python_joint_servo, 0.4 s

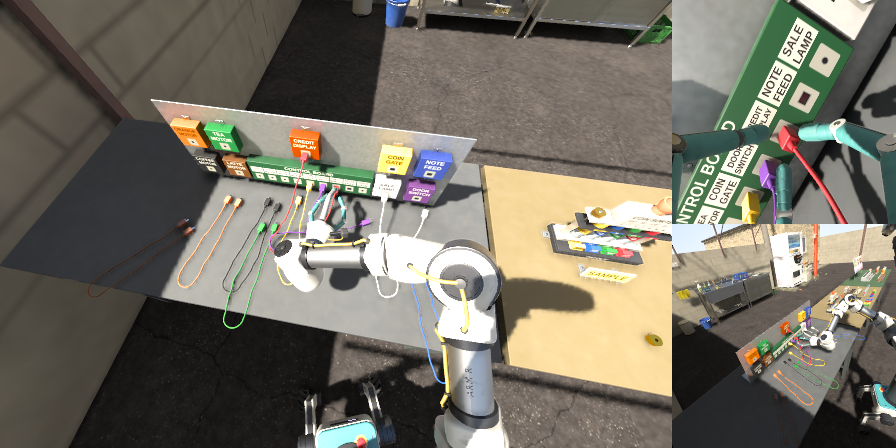R joints 148 9 -125 98 -133 88 120, 843 -87 89, 89 -41 -22, -19 11 -98, 34, tips 0 -21 199, 19 11 199, -23 13 200. Torso joints 85. Base. Camera 400 -15 751, 45 -8 -89, -18 -98 0
arm.servo_j([2.579, 0.152, -2.183, 1.707, -2.323, 1.533, 2.094])
arm.gripper.move(0.034)
arm.move_thumb(0.000, -0.021, 0.199)
arm.move_index(0.019, 0.011, 0.199)
arm.move_middle(-0.023, 0.013, 0.200)
torso.move(0.085)
base.move(0.000, 0.000, 0.000)

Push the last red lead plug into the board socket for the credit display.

arm.servo_j([2.587, 0.154, -2.074, 1.568, -2.067, 1.683, 2.049])
arm.gripper.move(0.031)
arm.move_middle(-0.019, 0.011, 0.199)
